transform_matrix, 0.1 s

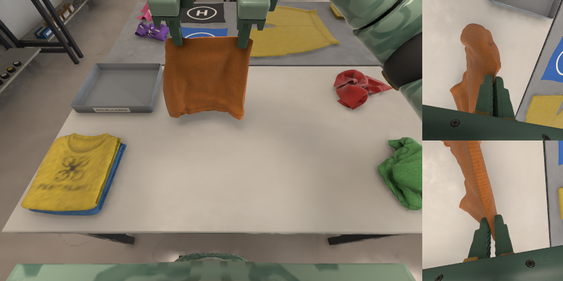R 576 -71 297, 29 0 -96, 96 -3 29, 8. L 582 75 299, 29 0 -96, 96 -2 29, 3. Base. Head 0 56. Camera 157 0 511, 56 0 -83, 0 -100 0
right matrix: 0.031 0.956 0.292 0.576 0.999 -0.033 0.000 -0.071 0.009 0.291 -0.957 0.297; gripper: 0.008
left matrix: 0.025 0.958 0.287 0.582 1.000 -0.025 -0.005 0.075 0.003 0.287 -0.958 0.299; gripper: 0.003
base: 0.000 0.000 0.000
head: -0.001 0.978

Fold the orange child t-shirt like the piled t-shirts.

right matrix: 0.000 0.952 0.306 0.582 1.000 -0.001 0.001 -0.073 0.001 0.306 -0.952 0.297
left matrix: -0.010 0.953 0.303 0.584 1.000 0.011 -0.003 0.074 -0.006 0.303 -0.953 0.298; gripper: 0.002
head: -0.001 0.979
